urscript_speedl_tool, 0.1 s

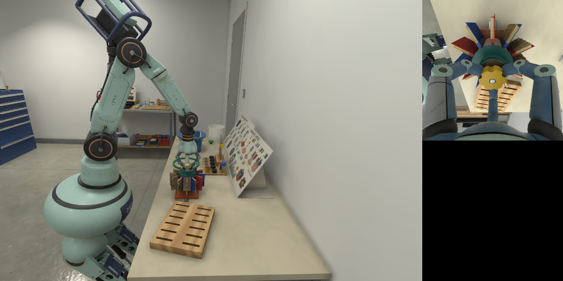R -96 466 919, 0 100 0, 89 0 -45, 35, tips 0 -25 132, 23 13 132, -21 14 132. Base. Camera 612, 2 33 95, 100 -5 0

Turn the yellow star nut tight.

speedl(in_tool([0.000, 0.000, 0.000, -0.01, -0.01, 2.11]), a=5)
rq_move(218)
set_thumb([0.000, 0.000, 0.000])
set_index([0.000, 0.000, 0.000])
set_middle([0.000, 0.000, 0.000])
set_base([0.000, 0.000, 0.00])
